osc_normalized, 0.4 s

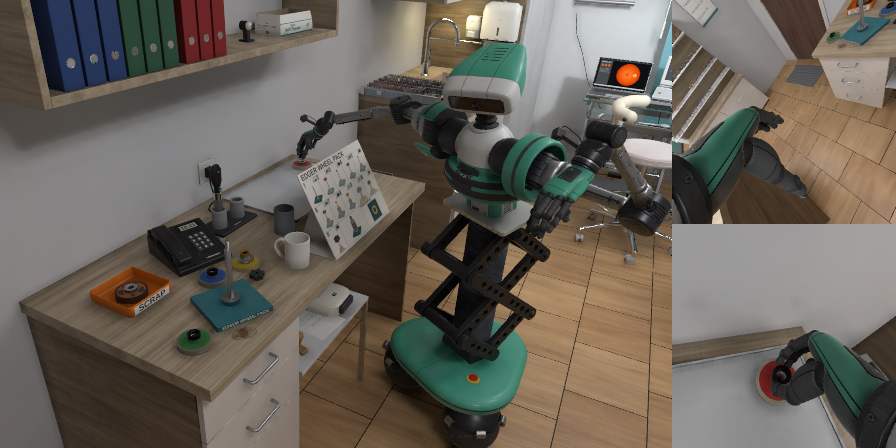R 232 -884 73, 35 -6 -93, -18 -98 -1, 28, tips 15 24 125, 24 66 126, 6 68 126, -10 40 65, -21 39 59. L 354 480 373, 0 0 -100, -100 0 0, 96, tips 15 12 123, 21 -106 124, 4 -106 125, -13 -107 122, -28 -104 102. Base. Camera 1338 1138 914, -48 -75 -46, -85 53 3

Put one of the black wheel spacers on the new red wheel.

[-0.003, -0.018, -0.125, 0.000, 0.000, 0.000, 0.49, 0.000, 0.000, 0.000, 0.000, 0.000, 0.000, 0.000, 0.000, 0.000, 0.000, 0.000, 0.000, 0.000, 0.000, 0.000, 0.000, 0.000, 0.000, 0.000, 0.000, 0.000, -1.00, 0.000, 0.000, 0.000, 0.000, 0.000, 0.000, 0.000, 0.000, 0.000, 0.000, 0.000, 0.000, 0.000, 0.000, 0.000, 0.000, 0.000, 0.000]
